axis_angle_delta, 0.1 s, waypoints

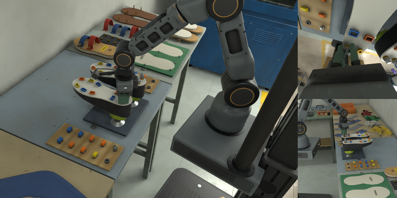R 405 190 169, -1 0 -100, 65 -76 0, 17. Base. Camera -41 811 830, 36 -67 -65, -83 -55 10

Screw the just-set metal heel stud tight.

position: 0.0 0.0 0.1; rotation: 0.31 0.02 0.95 0.3; gripper: 2.4
base: 0.0 0.0 0.0
